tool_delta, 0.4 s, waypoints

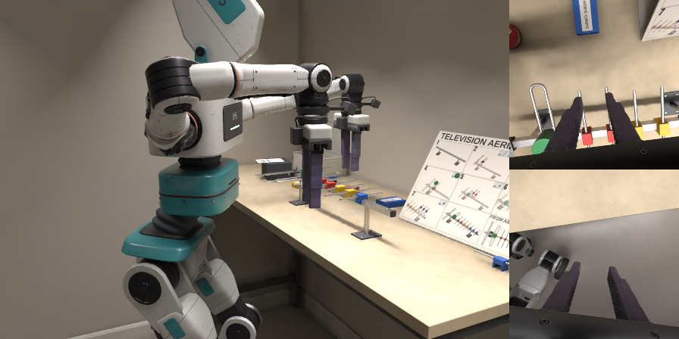R 120 272 960, 0 100 0, 13 0 -99, 46. L 303 299 1436, 1 100 1, 41 0 -91, 38. Base. Camera 452, 0 21 98, 100 1 0

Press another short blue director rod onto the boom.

R500500500500500500500 L563373510501499500500 B500500500
